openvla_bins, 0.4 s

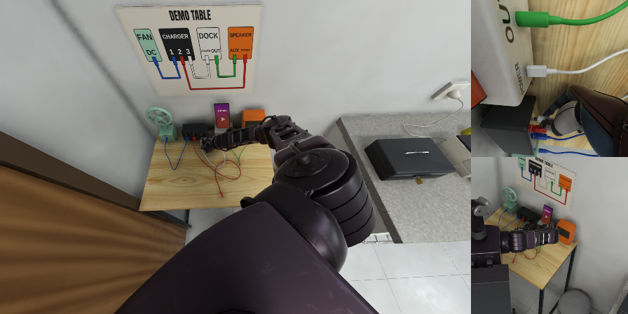R -174 -88 826, -82 -44 36, -5 70 71, 0, tips 11 32 104, 14 47 106, 6 37 56, -8 35 50, -18 34 45. Base. Head -42 60. Camera 1560, 0 -50 -87

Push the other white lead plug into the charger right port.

128 126 128 128 128 128 0 128 132 126 129 125 126 128 128 126 128 129 127 128 129 127 128 128 128 128 128
